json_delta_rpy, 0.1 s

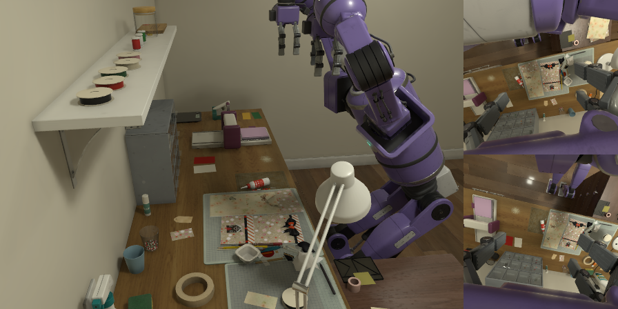R 372 -180 573, 0 0 -100, 0 100 0, 128. L 320 109 569, 0 0 -100, 0 100 0, 128. Camera 680 1264 869, -6 -89 -45, -100 8 -3

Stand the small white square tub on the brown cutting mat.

{"left": {"position": {"x": 0.1, "y": 0.1, "z": 0.0}}}
